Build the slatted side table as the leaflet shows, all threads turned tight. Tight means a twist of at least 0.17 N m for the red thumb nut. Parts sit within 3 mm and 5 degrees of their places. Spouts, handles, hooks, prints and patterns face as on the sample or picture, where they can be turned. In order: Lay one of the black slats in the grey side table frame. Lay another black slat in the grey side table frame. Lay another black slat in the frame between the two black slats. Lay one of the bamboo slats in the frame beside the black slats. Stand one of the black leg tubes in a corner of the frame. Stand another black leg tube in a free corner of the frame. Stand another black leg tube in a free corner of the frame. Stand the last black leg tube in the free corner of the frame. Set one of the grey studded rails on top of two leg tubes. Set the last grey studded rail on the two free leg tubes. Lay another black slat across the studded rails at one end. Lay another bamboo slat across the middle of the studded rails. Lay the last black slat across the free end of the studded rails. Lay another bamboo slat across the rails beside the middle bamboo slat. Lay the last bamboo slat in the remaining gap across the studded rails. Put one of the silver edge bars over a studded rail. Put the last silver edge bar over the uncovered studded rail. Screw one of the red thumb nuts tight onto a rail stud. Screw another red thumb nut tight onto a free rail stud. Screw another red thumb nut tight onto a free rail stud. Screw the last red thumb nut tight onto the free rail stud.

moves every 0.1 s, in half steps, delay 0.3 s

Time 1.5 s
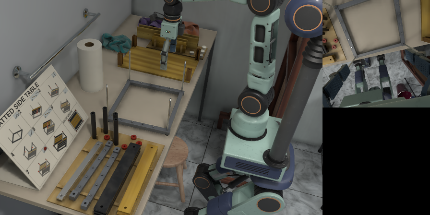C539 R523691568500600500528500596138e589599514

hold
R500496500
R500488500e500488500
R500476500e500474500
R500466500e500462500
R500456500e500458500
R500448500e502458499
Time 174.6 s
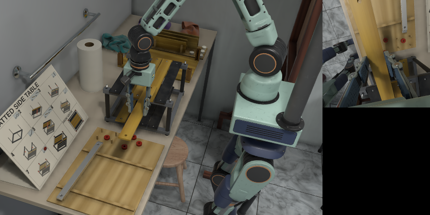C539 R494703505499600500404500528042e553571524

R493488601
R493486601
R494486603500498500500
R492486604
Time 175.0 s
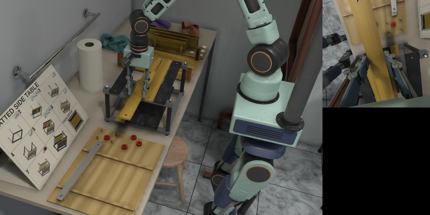C539 R493700529500600500404500528042e557571534

R494488603
R493490601
R494502591
R493518581
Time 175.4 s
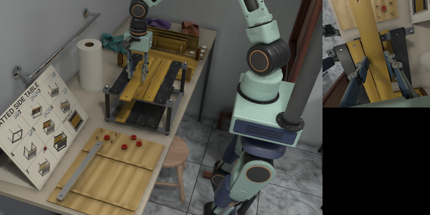C539 R492697552500600499404500527042e561573543

R497540554
R499554528
R498546508
R497528499
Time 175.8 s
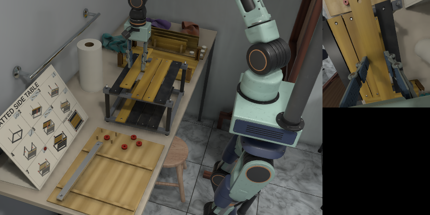C539 R491700571500600499404500527042e561579552

R500512500
R502504499
hold
hold
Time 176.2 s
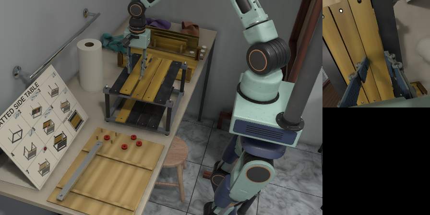C539 R490708573500600500404500527042e558584556

R500504500
R499508503
R499508503
R500506500
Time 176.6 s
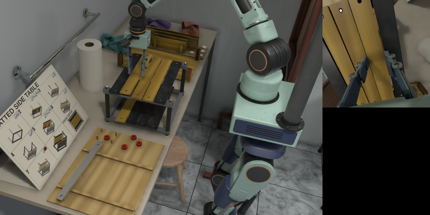C539 R490709573500600500404500527042e557584556

hold
hold
hold
hold
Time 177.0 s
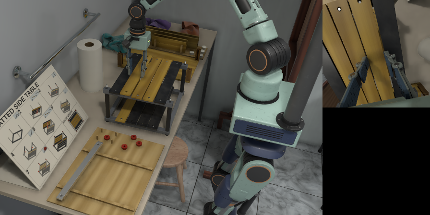C539 R491710573500600499404500527042e557585556

hold
R500500500500500500511
hold
hold
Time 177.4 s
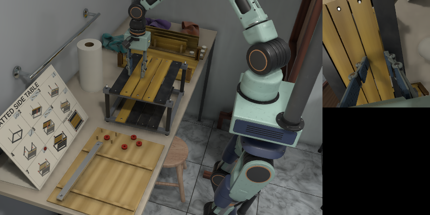C539 R491711573500600500404500527042e557585556

hold
hold
hold
hold
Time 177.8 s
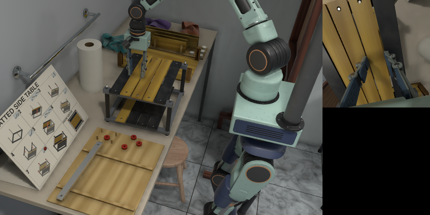C539 R491711573500600500404500527042e557585556

hold
hold
hold
R500490500
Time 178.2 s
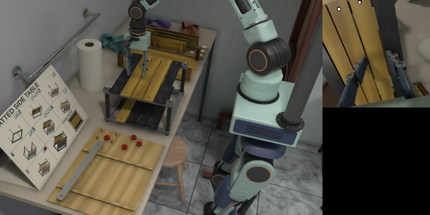C539 R491711573500600500404500527054e557585556

R499478498
R494460489
R489452476
R478464450
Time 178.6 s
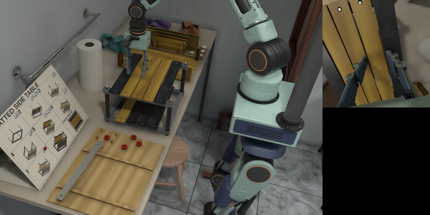C539 R490709573500600500404500527054e557584556

R468488427500502500500
R460508413
R459518406500502500500
R459522406500502500500
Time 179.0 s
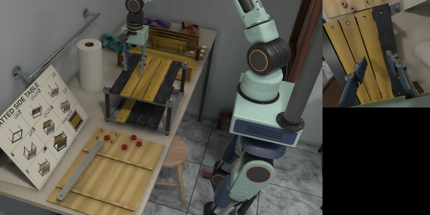C539 R487701565500600500404500527054e558580552

R459522406500502500500
R459522406500502500500
R457522407500502500500
R458522409e457524466
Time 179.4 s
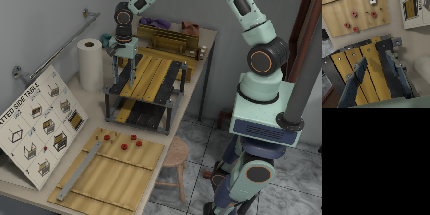C539 R478705545500600500404500529054e549581544

R459522406498502501500e456528465
R458522405498504501500e457528457
R459520406e458530455
R459520406501502502500e458534452
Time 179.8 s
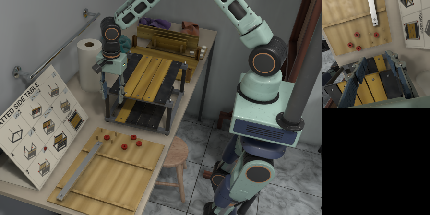C539 R468710524500600500405500530054e539586535

R457522407e459538449
R456522405498502501500e461542444
R457522407e463544443
R459526406501502502500e464550442
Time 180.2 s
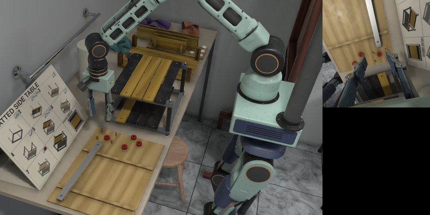C539 R459714503500600501405500532054e529593525

R461532410501504502500e466556441
R465550421
R472566440
R483574464
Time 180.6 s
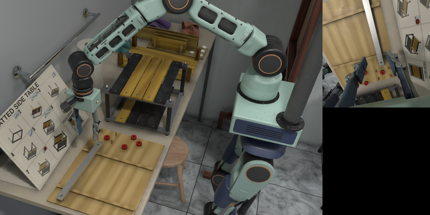C539 R449720482500600501406500534054e520604512

R492570484
R496550497
R500530500
R500512500
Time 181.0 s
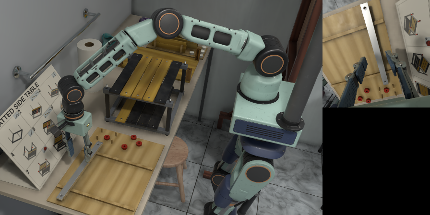C539 R444734471501600501406500535054e514619502

R500504500
hold
hold
R498506501500502500486
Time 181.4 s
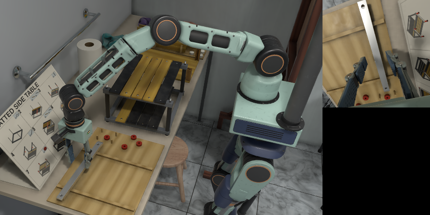C539 R444740470500600501406500535054e513624501

R498516501
R500530500
R500536500
R500528500
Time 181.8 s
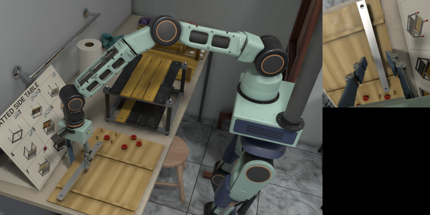C539 R444741471500600501406499535051e513625501

R500518500
R500510500
hold
hold
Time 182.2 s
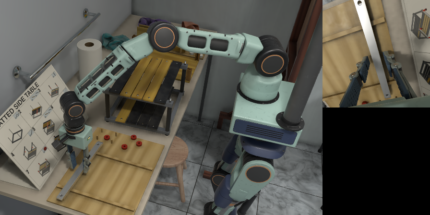C539 R444748471500600501406500535040e512630500

hold
R500500500500500500477
hold
hold
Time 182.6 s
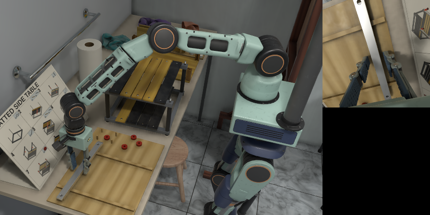C539 R444748471500600501406499535040e512630500

hold
hold
hold
R500500500500500500493
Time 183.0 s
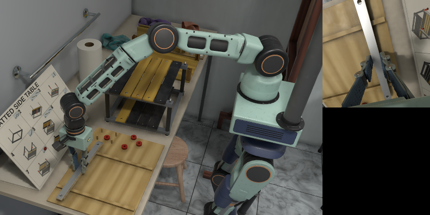C539 R444748471500600501406499535021e512630500

R500500500500500500504
hold
hold
hold
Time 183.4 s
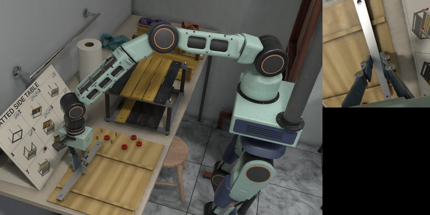C539 R444748471500600501406499535021e512630500

hold
R500490500
R500476500
R500454500
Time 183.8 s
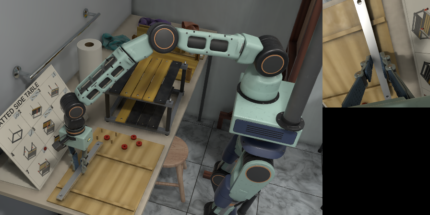C539 R444748471500600501406499535021e512630500

R503434501
R503414505
R505402513499502498500
R511402524499508498500
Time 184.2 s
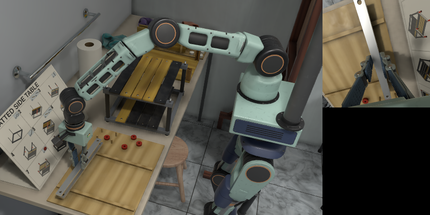C539 R444741471499600501406499535021e512626500

R520408537499512498500
R528422557500518500500
R538438575502522499500
R542460587501526497500
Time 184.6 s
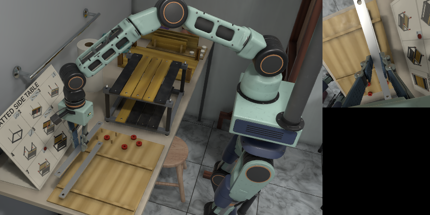C539 R446721475499600500408499539021e517611504

R544476590501528497500
R545484592499528498500
R546486594499528498500
R545486596502530499500e540466545
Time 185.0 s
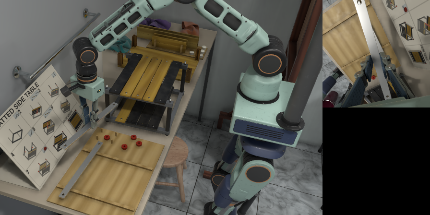C539 R454709491499600500417499555021e526595513

R544486595502530499500
R545486592501528497500
R546486594499528498500
R546486595500528500500
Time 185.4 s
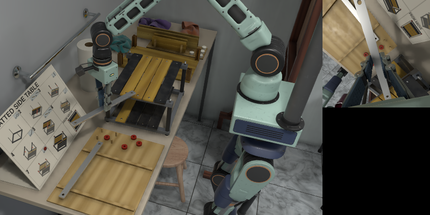C539 R464706512499600500431499572021e535586523

R546486595502528499500
R545486592502528499500
R543486593502530499500
R546486594499530498500
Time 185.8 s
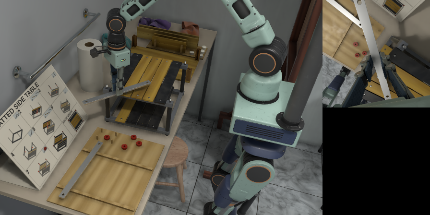C539 R474703533499600500448500585021e544580531

R546486594499528498500
R546488594502528499500
R544486595502528499500
R543484593502528499500
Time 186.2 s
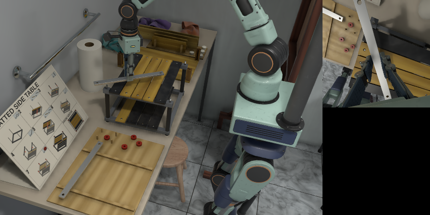C539 R484700554500600500469500595021e552576537

R544486595500528500500
R546486594500528500500
R546486594502530499500
R546486594502530499500
